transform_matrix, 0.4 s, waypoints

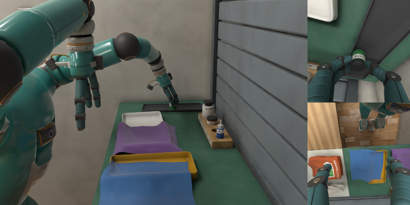R 328 -176 243, 0 0 -100, 0 100 0, 126, tips 0 -75 146, 12 74 147, -12 74 147. L 577 484 48, 37 10 -92, -26 96 0, 25, tips 0 21 145, 12 -22 147, -12 -20 146. Base. Camera 484 -841 477, 0 95 -31, 100 -1 -3
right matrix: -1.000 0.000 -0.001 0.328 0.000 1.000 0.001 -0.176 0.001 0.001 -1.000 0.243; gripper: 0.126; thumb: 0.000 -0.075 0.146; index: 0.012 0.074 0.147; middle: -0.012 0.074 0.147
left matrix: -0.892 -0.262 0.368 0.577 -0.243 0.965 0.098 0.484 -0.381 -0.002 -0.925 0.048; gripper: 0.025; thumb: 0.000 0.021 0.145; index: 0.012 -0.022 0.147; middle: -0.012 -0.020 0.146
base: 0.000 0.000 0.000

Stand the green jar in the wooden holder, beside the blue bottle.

right matrix: -1.000 0.001 0.000 0.327 0.001 1.000 0.001 -0.176 0.000 0.001 -1.000 0.243
left matrix: -0.918 -0.114 0.379 0.587 -0.106 0.993 0.043 0.462 -0.382 -0.001 -0.924 0.094; gripper: 0.011; thumb: 0.000 0.008 0.140; index: 0.012 -0.011 0.143; middle: -0.012 -0.011 0.143
